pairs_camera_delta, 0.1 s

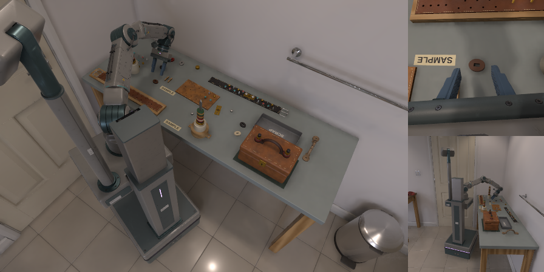R -270 -372 1532, -30 90 33, -88 -39 26, 51. Base. Camera 1118, 3 -57 -82

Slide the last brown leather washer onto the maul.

position x=-8 y=+20 z=+7 | base forward=+0 left=+0 turn_left=+0.0
